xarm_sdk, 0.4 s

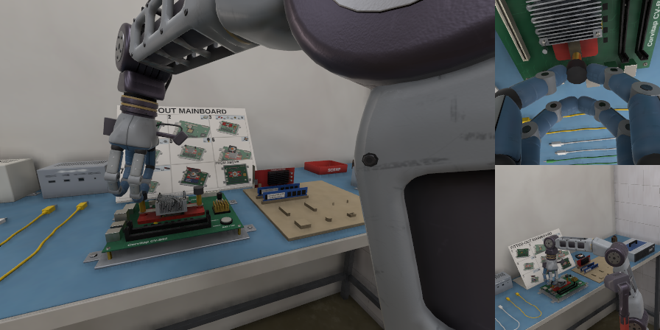R 722 260 80, 3 20 -98, -99 13 0, 16, tips 18 -16 146, 18 16 146, -18 6 142, -18 -6 142. Base. Head -19 12. Camera 305 160 214, 92 -32 -22, -32 -95 0
arm.set_servo_cartesian([722.2, 259.9, 80.3, -180.0, 11.8, -97.6])
arm.set_gripper_position(105)
arm.move_thumb(17.8, -16.1, 145.9)
arm.move_index(18.4, 15.5, 145.7)
arm.move_middle(-18.4, 5.7, 141.7)
arm.move_ring(-18.4, -5.6, 141.9)
base.move(0.0, 0.0, 0.0)
head.move(-18.9, 12.4)

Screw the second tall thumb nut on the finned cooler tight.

arm.set_servo_cartesian([734.6, 251.0, 81.2, -179.6, 12.2, -153.0])
arm.set_gripper_position(0)
arm.move_thumb(18.5, 7.5, 134.6)
arm.move_index(18.4, -16.8, 128.6)
arm.move_middle(-18.4, -15.0, 130.3)
arm.move_ring(-18.4, 15.0, 130.4)
base.move(0.0, 0.1, 0.0)
head.move(-18.9, 12.5)
